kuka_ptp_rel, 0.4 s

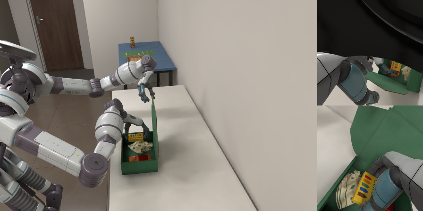R joints 86 26 -74 114 30 -96 78, 672 56 119, 0 0 -100, 100 -3 0, 85, tips 21 1 154, 33 107 155, 9 107 154. L joints 83 35 -30 79 108 -99 -96, 778 191 305, 28 -45 -85, 62 76 -20, 60, tips 22 -18 153, 33 -98 155, 9 -99 154. Torso joints 465. Base. Camera 636 -1301 1041, 12 88 -47, 99 -15 -3

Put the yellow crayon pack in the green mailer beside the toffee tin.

R: PTP_REL {A1 -3.04, A2 -0.49, A3 -2.98, A4 -3.71, A5 -4.07, A6 4.65, A7 1.31}
R: GRIP(70.5)
L: PTP_REL {A1 -0.01, A2 0.12, A3 0.12, A4 -0.07, A5 0.13, A6 -0.08, A7 -0.13}
L: GRIP(60.1)
